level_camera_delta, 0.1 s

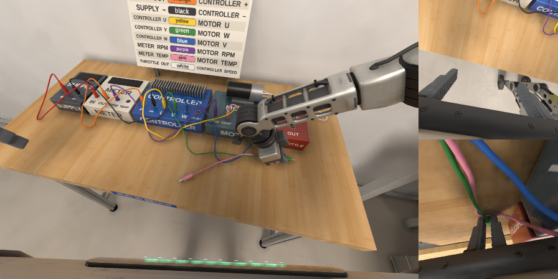R 227 464 264, 64 77 -4, 8 -1 100, 11. L -420 266 196, 4 98 19, 98 0 -18, 110. Base. Head 2 54. Camera 482, 0 81 58, 100 0 0

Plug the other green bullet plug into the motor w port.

R499473500500505505489 L500500500 B500500500
